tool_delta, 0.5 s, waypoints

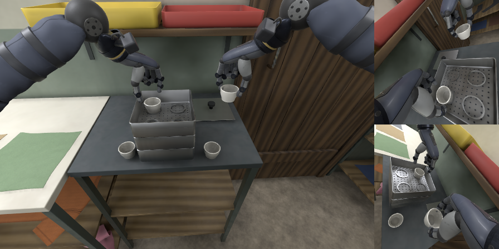R 120 225 425, 0 100 0, -75 0 67, 28, tips 15 17 124, 15 75 126, 6 45 64, -10 43 57, -22 42 52. L -112 247 442, 0 100 0, -65 0 -76, 38, tips 15 -10 124, 15 -83 125, 6 -44 74, -10 -40 66, -22 -39 59. Base. Head 0 40. Camera 423, 0 64 77, 100 0 0

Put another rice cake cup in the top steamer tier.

R531552488500500500485t500508499i502491499m500500500r500499500l500500500 L479577484500501472503t500502500i500498500m500500500r500500500l500500500 B500500500 E501500
